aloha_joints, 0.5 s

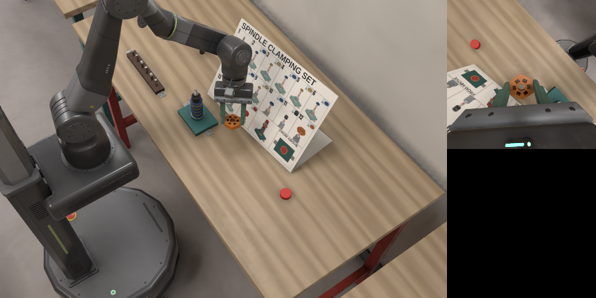R joints 12 35 93 -20 62 -52, 464 -218 1001, -21 -27 -94, -78 63 -1, 47. Torso joints 499. Base. Camera -72 -977 2249, 30 46 -83, 83 -55 0
[0.209, 0.618, 1.631, -0.355, 1.075, -0.904, 0.43, 0.499, 0.000, 0.000, 0.000]

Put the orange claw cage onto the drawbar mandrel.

[-0.030, 0.448, 1.778, -0.262, 1.086, -0.856, 0.34, 0.499, 0.000, 0.000, 0.000]
